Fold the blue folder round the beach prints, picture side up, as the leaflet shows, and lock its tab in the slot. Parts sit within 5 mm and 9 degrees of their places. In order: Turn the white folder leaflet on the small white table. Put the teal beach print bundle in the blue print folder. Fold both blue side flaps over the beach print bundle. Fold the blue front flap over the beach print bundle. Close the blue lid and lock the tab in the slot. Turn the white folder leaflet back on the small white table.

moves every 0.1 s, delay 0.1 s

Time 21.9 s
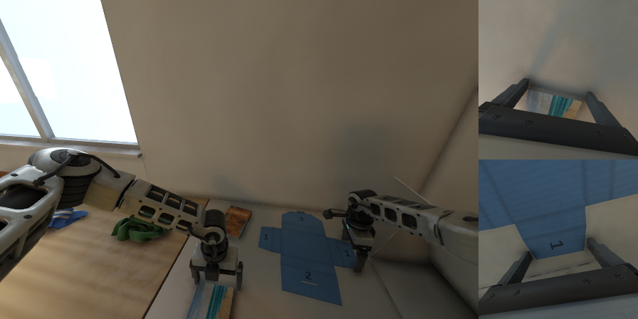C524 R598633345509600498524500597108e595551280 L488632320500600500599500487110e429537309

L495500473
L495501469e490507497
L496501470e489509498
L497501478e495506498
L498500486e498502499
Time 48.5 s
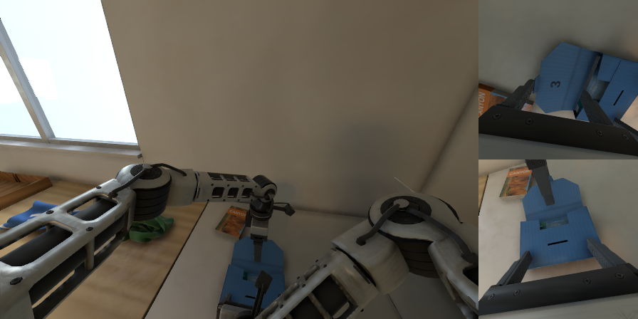C524 R512623305513573567598500482108e563547290 L519621343499600496481496402090e459544312

L497480486
L497481484
L497483484500500500474
L498489489
L499494495499500500460
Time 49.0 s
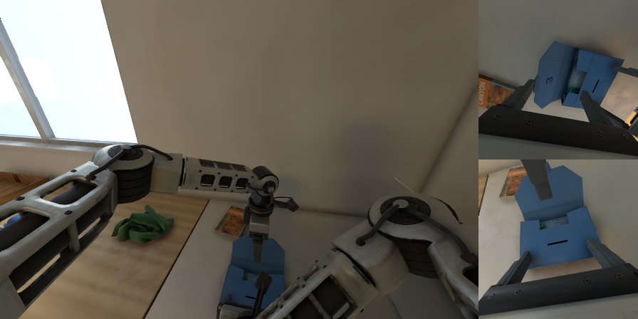C524 R512624305513573567598500482108e563547290 L517609334499600497481497402070e452535312

L499497498499500500472
L500496500499501500477
L500495501
L500497501500500500500
hold
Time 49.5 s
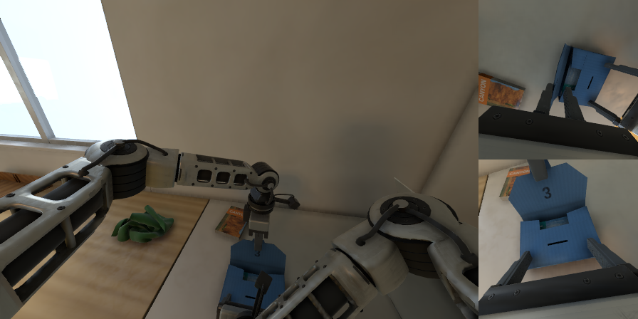C524 R511624305513573567598500482108e563547290 L517607333499600496481496402022e452534312

L500500500
L500500500500500500478
hold
hold
hold
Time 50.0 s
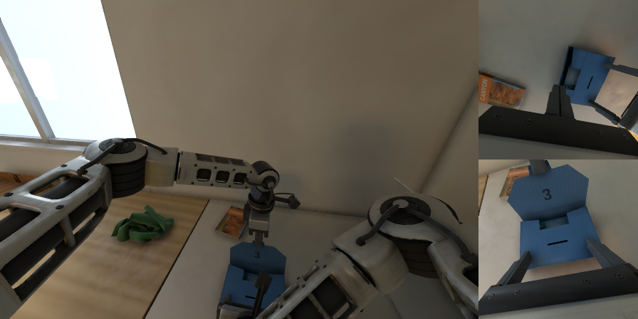C524 R512624305513573567598500482108e563547290 L517606333499600496481496402000e452533312

L500501503501500500500
L502504512506500499500
L504509522511500498500
L505516529512500498500
L506524532511500498500
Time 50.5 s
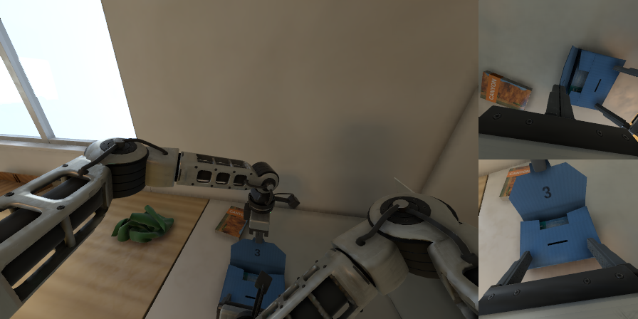C524 R512624305513573567598500482108e563547290 L518608340501600507481507402000e453535312

L506532531509500499500
L505537526507500499500
L503539519
L502537512501500500500
L501528506
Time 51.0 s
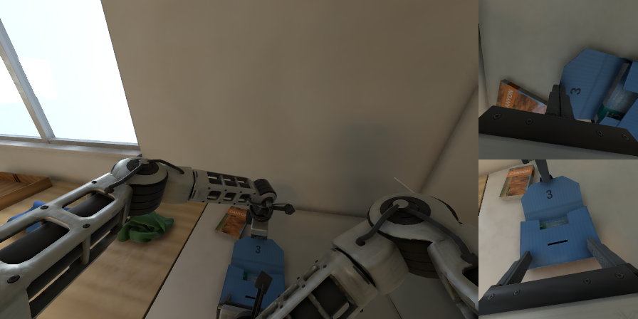C524 R511624305513573567598500482108e563547290 L521624353504598520482520404000e459544312

L500517502500500500514
L500508501
hold
hold
L500501499
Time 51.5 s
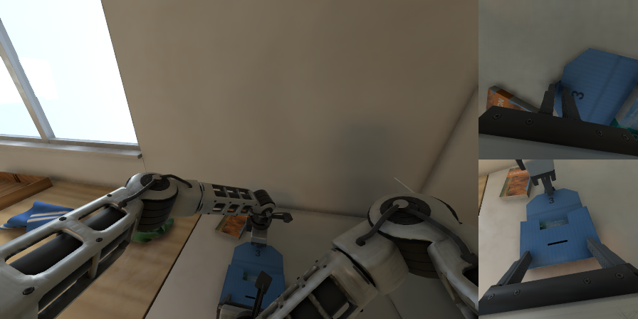C524 R512624305513573567598500482108e563547290 L521632355504598520482521404014e462550311

L499501496
L499501494499500500500
L499502494493500502500
L499502494488500503500
L499502495491500501500
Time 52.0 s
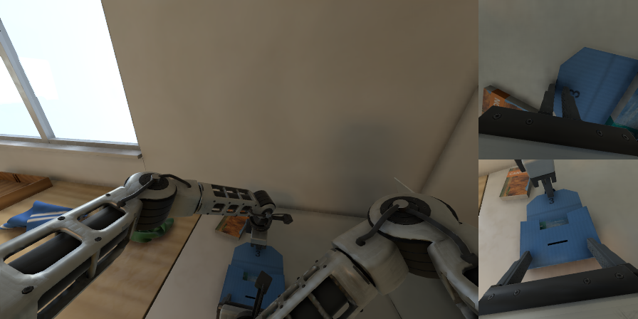C524 R512624305513573567598500482108e563547290 L521632353503599516481517403015e462550311

L500499498
L500485501
L501469503
L501462504
L500465504
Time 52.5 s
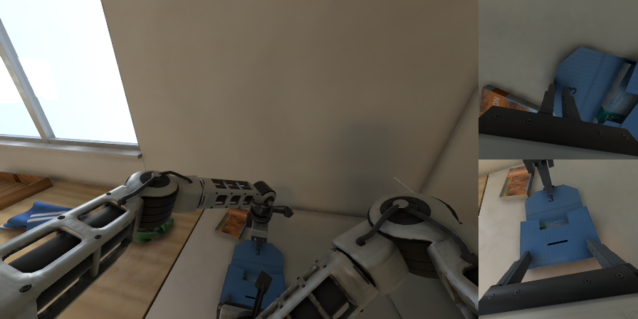C524 R511624305513573567598500482108e563547290 L521624352502600509481509402014e461545311

L500478502
hold
hold
hold
hold
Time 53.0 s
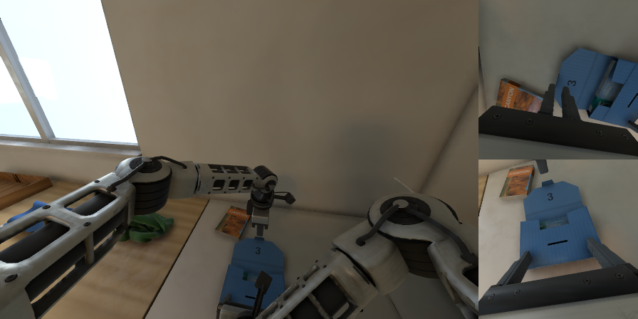C524 R511624305513573567598500482108e563547290 L521616353502600509481509402014e461542312

hold
hold
L500501501
hold
L500501501
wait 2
L502512514
L504523525501500500500
L503530517
L501529504
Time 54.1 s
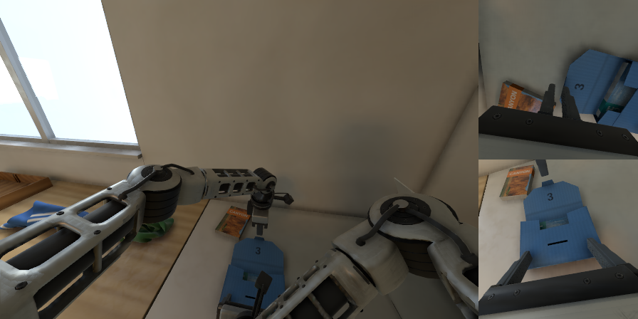C524 R511624305513573567598500482108e563547290 L522621358502600509481509402014e466547310

L499514497499500500500
L498495493497500501500
L498483489494500501500
L497480485491500502500
L496479481491500502500
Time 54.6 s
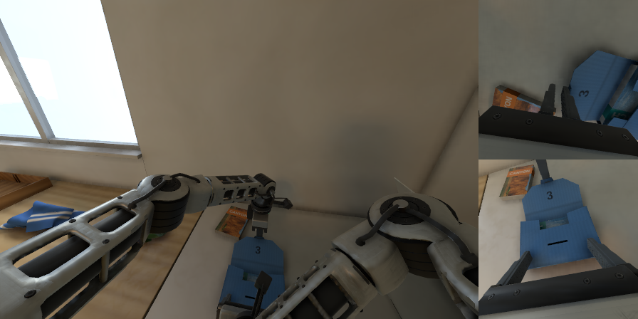C524 R511624305512573567598500482108e563547290 L521623356501600504481504402013e468548310

L496481477492500502500
L495484473492500502500
L495488471491500502509
L495491472491500501500
L495494473491500501520
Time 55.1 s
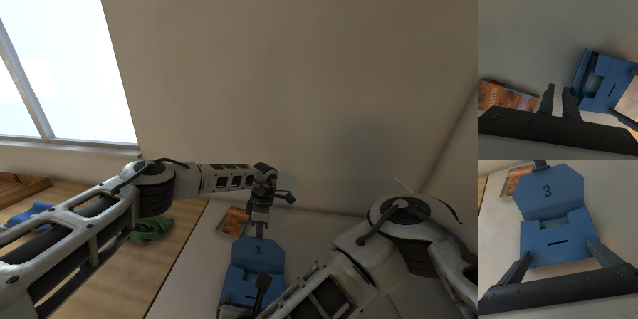C524 R511624305513573567598500482108e563547290 L519613344497599489482489402022e460542312

L494500474490500502500e494497501
L495506476490500502520e499502501
L496512480491500502500
L497516482491500502506
L497519483492500501500
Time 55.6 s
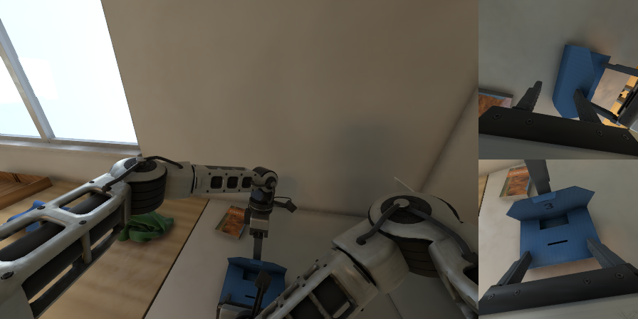C524 R511623305513573567598500482108e563546290 L516615331494596473482472406068e459544312

L497520484495500501496
L497518489497500501500
L498514494498500501490
L499509499500500500500
L500505502502500499490
